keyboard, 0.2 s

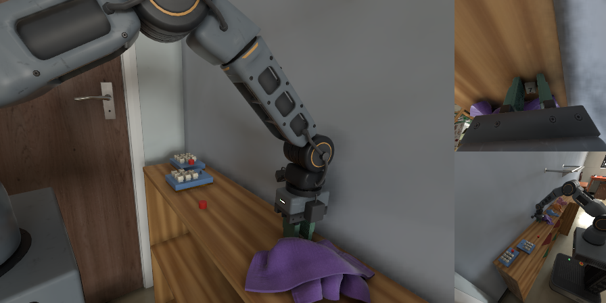R 158 305 426, 0 100 0, 92 0 39, 26. Base. Camera 318, 1 28 96, 100 -2 0

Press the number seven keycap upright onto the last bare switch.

> x26
